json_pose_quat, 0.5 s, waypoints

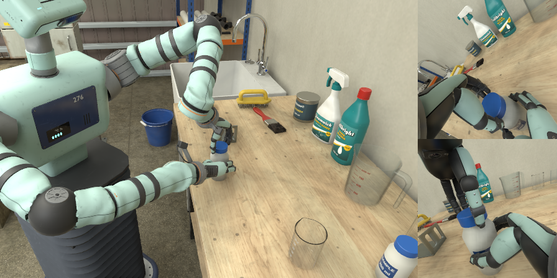R 452 243 54, -39 80 -46, 90 44 0, 50, tips 14 9 104, 18 71 105, 5 72 105. L 452 250 115, 1 1 -100, -10 -99 -1, 53, tips 10 -6 104, 18 -71 106, 3 -72 106. Camera 817 -381 620, -45 70 -55, 83 56 2
{"right": {"position": [0.452, 0.243, 0.054], "rotation": [0.439, -0.453, -0.726, -0.276], "gripper": 0.050, "thumb": [0.014, 0.009, 0.104], "index": [0.018, 0.071, 0.105], "middle": [0.005, 0.072, 0.105]}, "left": {"position": [0.452, 0.250, 0.115], "rotation": [0.004, -0.999, 0.052, -0.002], "gripper": 0.053, "thumb": [0.010, -0.006, 0.104], "index": [0.018, -0.071, 0.106], "middle": [0.003, -0.072, 0.106]}}

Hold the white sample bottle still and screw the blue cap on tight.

{"right": {"position": [0.451, 0.243, 0.051], "rotation": [0.438, -0.454, -0.725, -0.275], "gripper": 0.036, "thumb": [0.013, 0.040, 0.097], "index": [0.017, 0.051, 0.102], "middle": [0.005, 0.059, 0.103]}, "left": {"position": [0.453, 0.250, 0.115], "rotation": [0.002, -0.999, 0.043, 0.002], "gripper": 0.047, "thumb": [0.013, -0.007, 0.104], "index": [0.018, -0.068, 0.105], "middle": [0.003, -0.067, 0.105]}}
